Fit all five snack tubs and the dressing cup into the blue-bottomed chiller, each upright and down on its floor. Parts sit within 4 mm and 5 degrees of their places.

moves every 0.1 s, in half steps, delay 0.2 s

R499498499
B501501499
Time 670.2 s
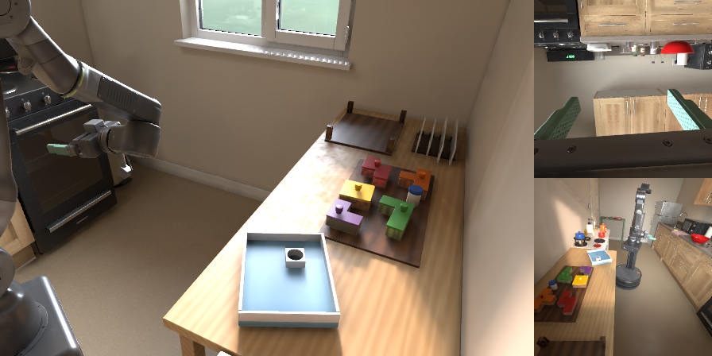C532 R376602459409516537463506407110e396516393

B502505496
B505510492
B508515487
B511519483
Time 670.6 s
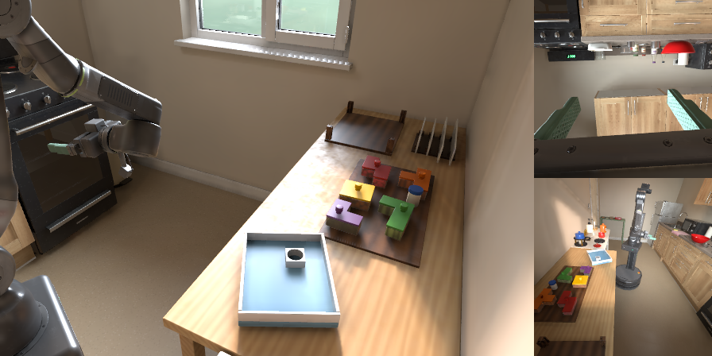C532 R376602460409516538463506407110e396516394

B513524479
R500500500 B515528476
B517533472
B520537468
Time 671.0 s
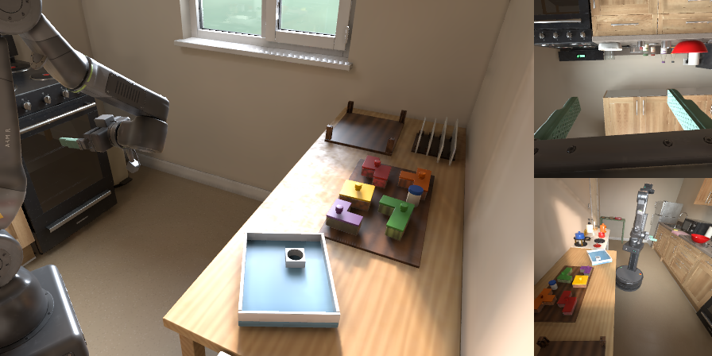C532 R380602469411516543458506410110e396516401

B522540464
B524543461
B526547459
B528550456
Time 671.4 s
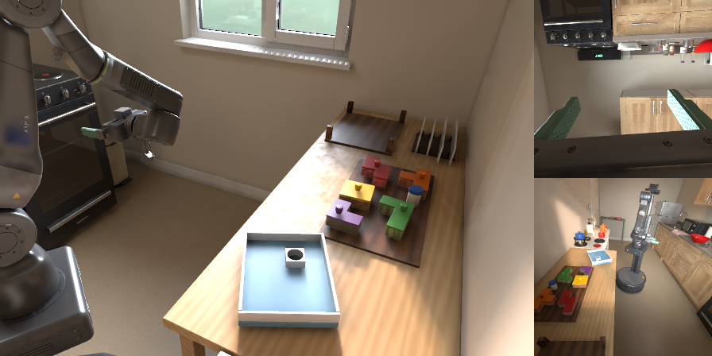C532 R389602486416516552449506414110e398516415

B530553453
B532556451
B533558449
B534559447
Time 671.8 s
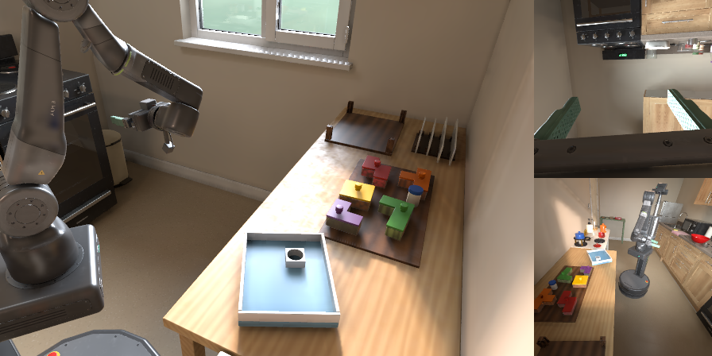C532 R403602506424516563437506422110e402516435

B535561446
B536562445
B537563444
B537564443
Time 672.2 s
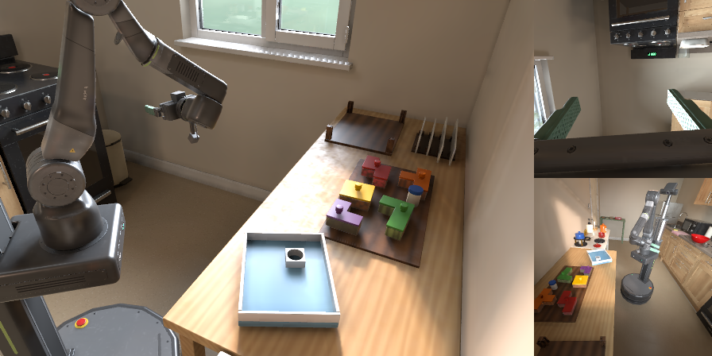C532 R423602527435516574426506433110e410516457

B537564443
B537563443
B536563444
B535562445
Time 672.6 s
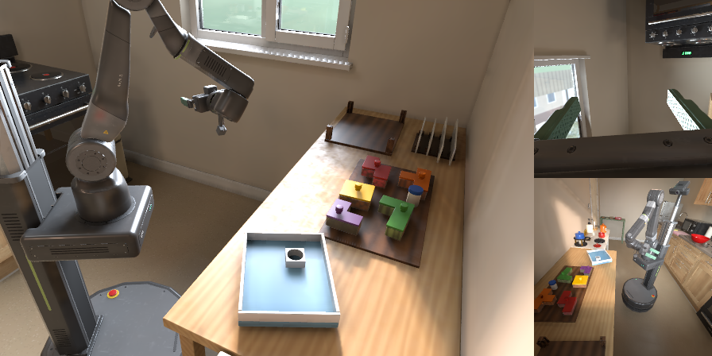C532 R448602546449516584415506447110e423516479

B535561446
B535560447
B533558448
B531555451
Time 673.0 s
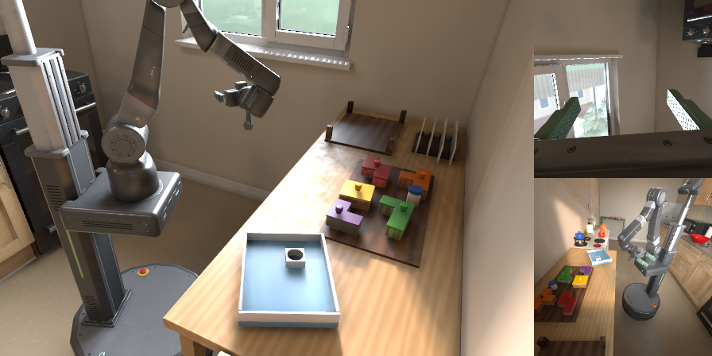C532 R475602560464516592408506462110e439516498

B530553453
B529550456
B527547458
B524544461
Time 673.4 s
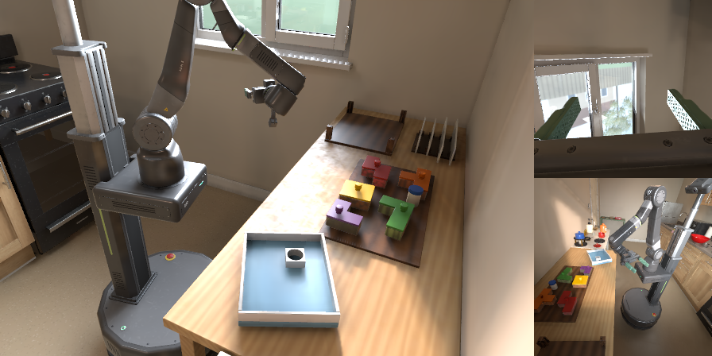C532 R501602568478516596403506477110e456516512

B522541464
B520537468
B518533472
B515528475
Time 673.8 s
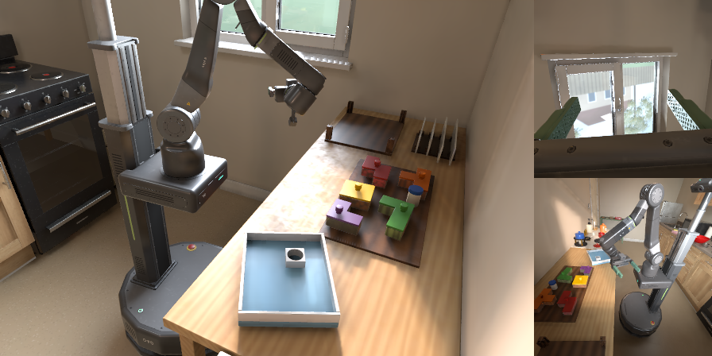C532 R521602572489516598401506488110e471516522

B513524479
B510519483
B508515487
B505510491
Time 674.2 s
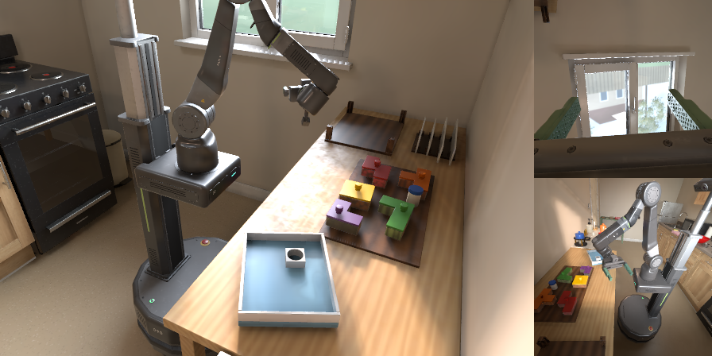C532 R534602573496516599400506495110e482516527

B503506495
hold
hold
hold
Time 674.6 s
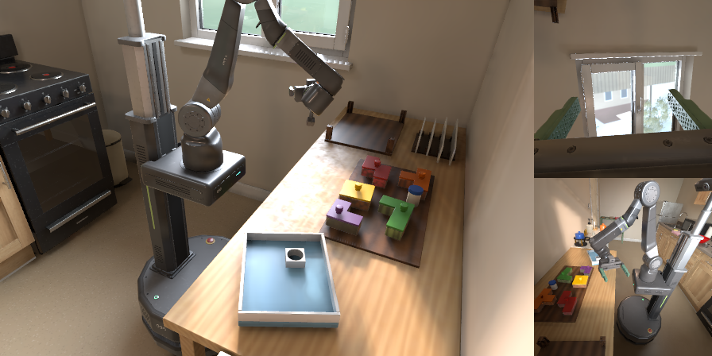C532 R539602573498516599400506497110e486516529

R511502485491496493462
R529506469481492484500
R544508453470488478500
R553510443463484472500
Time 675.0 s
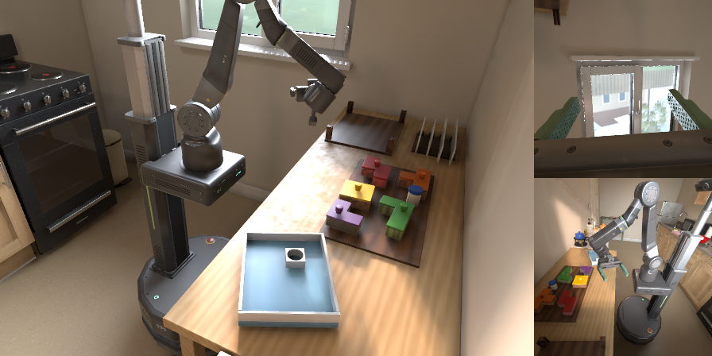C532 R540603571497521598401509495110e486516529

R560512435459482467500
R565512429456482466500
R566512429454482466500
R568512428454480466500
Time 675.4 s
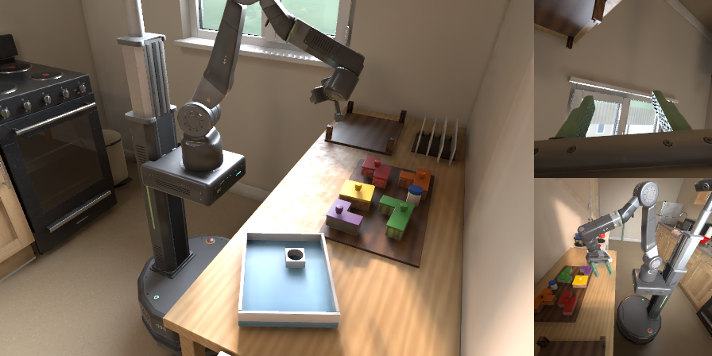C532 R553605558493548587406527478072e487517528

R570510427454480464500
R569510425454482464500
R569508425456482464500
R571508425456480464500
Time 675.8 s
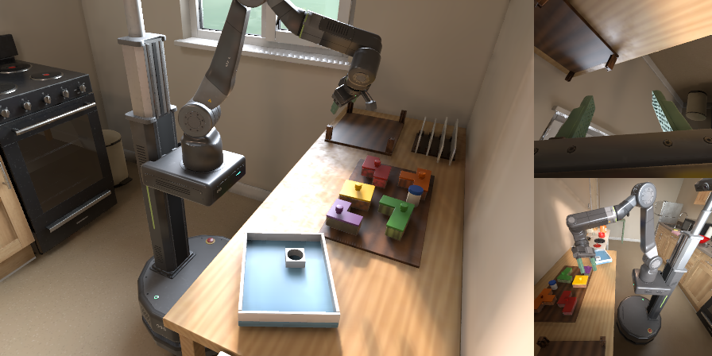C532 R568607542498576565420538454072e490518529

R571506425454480464500
R571506425454482464500
R573504424454482464500
R573502424454482464500
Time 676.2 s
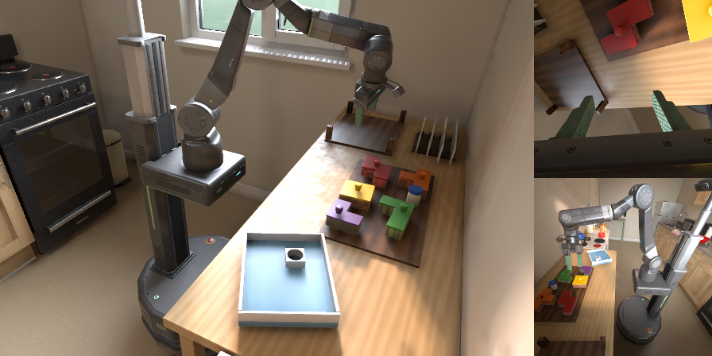C532 R582609527510590541436538433072e494520529

R573500424454482464500
R572500426456480464500
R569500430457482467500
R564498434460484470500
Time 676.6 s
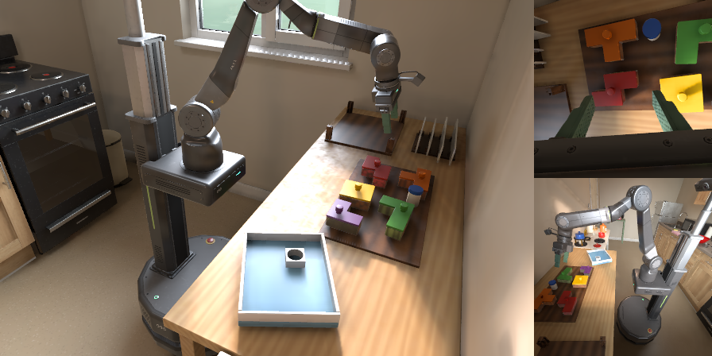C532 R601609509534594509458524412072e497521530

R554498446466486473500
R541498458473488476500
R527498470481492484500
R516500481488496492500
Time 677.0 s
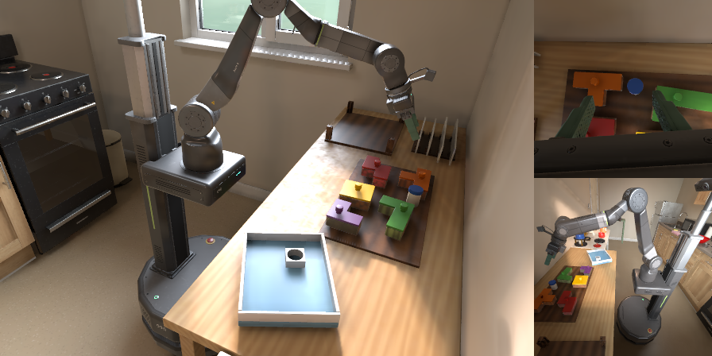C532 R614609496552585490472506404072e502524529

R507500491494498496500
hold
hold
hold
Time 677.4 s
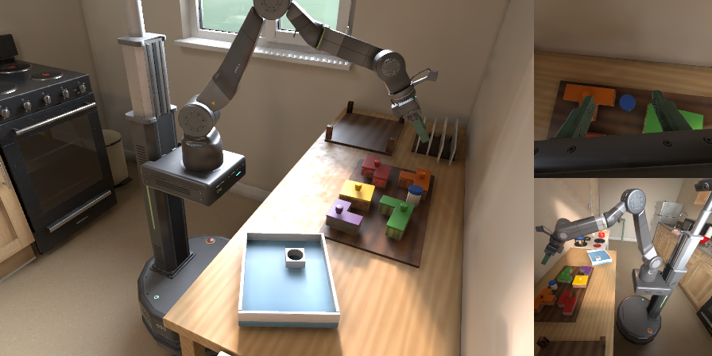C532 R618609492558581486476500403072e504525528

hold
hold
R496496500
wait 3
R497500499
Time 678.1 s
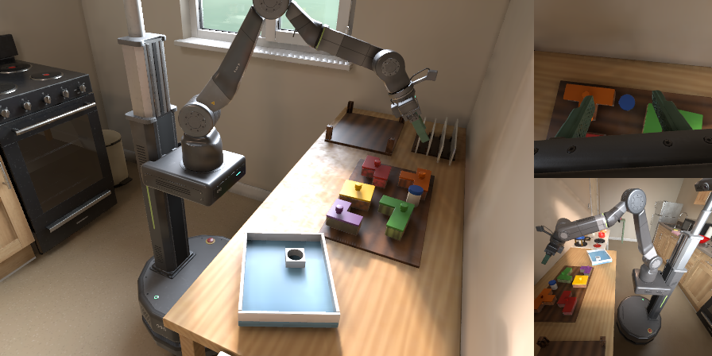C532 R617609492558580486476500403072e503525528

R497506499e500508500
R498520501e500522500
R498534501e500536500
R498546501e502544499
R497552499e504546499
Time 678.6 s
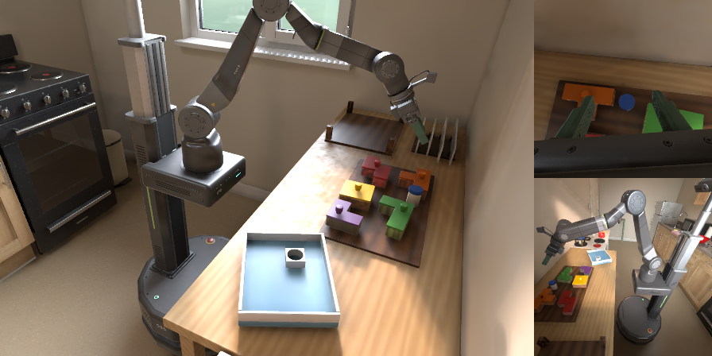C532 R617611492558580486476500403072e503527528

R497544499e502544499
R497540499e500542500
R496538501e500540500
R498538501e500540500
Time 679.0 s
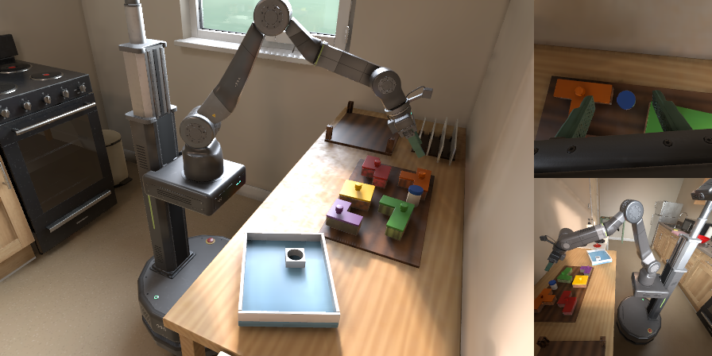C532 R617622492558580486476500403072e504537528

R498536501e500540500
R497538499e500540500
R497536499e500540500
R497526499e496538501
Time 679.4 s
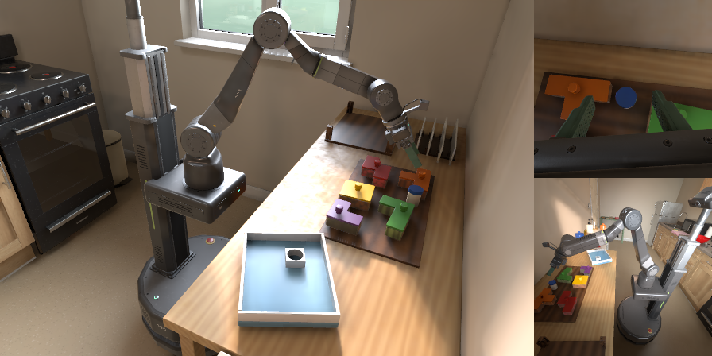C532 R617631492558580486476500403072e504546528

R498512501e496524501
hold
hold
hold
